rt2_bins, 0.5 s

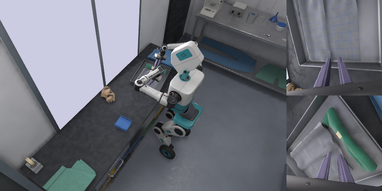R 494 -245 80, 7 36 -93, -57 -75 -33, 21. L 423 -7 78, 38 8 -92, -90 -19 -39, 21. Base. Camera -290 1231 1639, 33 -53 -78, -81 -58 6

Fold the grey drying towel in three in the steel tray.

0 104 132 128 98 140 62 207 113 119 129 121 161 128 207 128 128 128
